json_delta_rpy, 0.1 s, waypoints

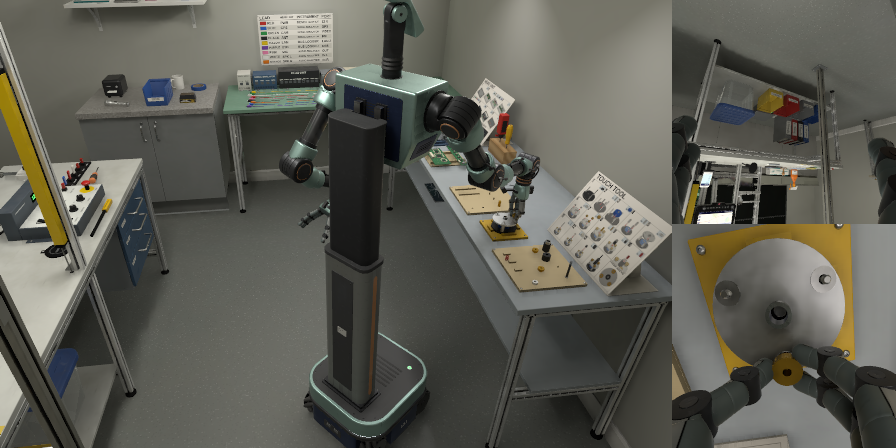R 584 -270 926, 0 0 -100, 72 70 0, 11, tips 0 -15 145, 12 14 146, -12 13 146. L -28 298 882, -76 10 -65, -14 -99 0, 126, tips 0 75 145, 12 -74 147, -12 -74 147. Base. Camera -1138 -912 1964, 60 59 -54, 69 -72 -1

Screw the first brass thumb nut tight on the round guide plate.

{"right": {"position": {"x": 0.8, "y": 1.1, "z": -0.1}, "rotation": {"roll": -0.1, "pitch": -0.4, "yaw": -30.5}, "grip": 0.01, "thumb": {"thumb_x": 0.0, "thumb_y": 15.6, "thumb_z": -6.9}, "index": {"index_x": 0.0, "index_y": -11.9, "index_z": -4.9}, "middle": {"middle_x": 0.0, "middle_y": -8.6, "middle_z": -2.8}}, "left": {"position": {"x": -0.4, "y": -0.7, "z": 0.3}, "rotation": {"roll": 0.1, "pitch": -0.2, "yaw": 0.0}}, "base": {"forward": -0.3, "left": -0.4, "turn_left": 0.0}}
